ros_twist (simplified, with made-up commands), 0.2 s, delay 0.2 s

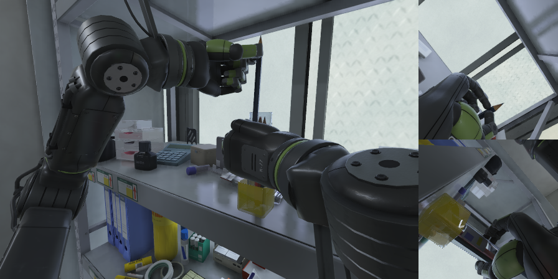R 401 188 1438, 96 26 9, -26 97 0, 32, tips 16 23 124, 24 69 125, 6 70 125, -10 43 56, -22 42 51. L 402 187 1588, 61 -79 8, -79 -61 -1, 0, tips 18 -35 106, 19 -53 108, 7 -44 65, -10 -42 58, -22 -41 53. Camera 95 59 1494, 78 61 -14, 62 -79 0

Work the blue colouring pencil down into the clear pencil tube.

right_twist: {linear: {x: 0.000, y: 0.000, z: 0.000}, angular: {x: 0.00, y: 0.00, z: 0.00}}
right_gripper: {position: 0.017}
right_thumb: {thumb_x: 0.000, thumb_y: 0.000, thumb_z: 0.000}
right_index: {index_x: 0.000, index_y: 0.000, index_z: 0.000}
right_middle: {middle_x: 0.000, middle_y: 0.000, middle_z: 0.000}
right_ring: {ring_x: 0.000, ring_y: 0.000, ring_z: 0.000}
right_little: {little_x: 0.000, little_y: 0.000, little_z: 0.000}
left_twist: {linear: {x: 0.001, y: 0.001, z: -0.026}, angular: {x: 0.00, y: 0.00, z: 0.00}}
left_gripper: {position: 0.000}
left_thumb: {thumb_x: 0.000, thumb_y: 0.000, thumb_z: 0.000}
left_index: {index_x: 0.000, index_y: 0.000, index_z: 0.000}
left_middle: {middle_x: 0.000, middle_y: 0.000, middle_z: 0.000}
left_ring: {ring_x: 0.000, ring_y: 0.000, ring_z: 0.000}
left_little: {little_x: 0.000, little_y: 0.000, little_z: 0.000}
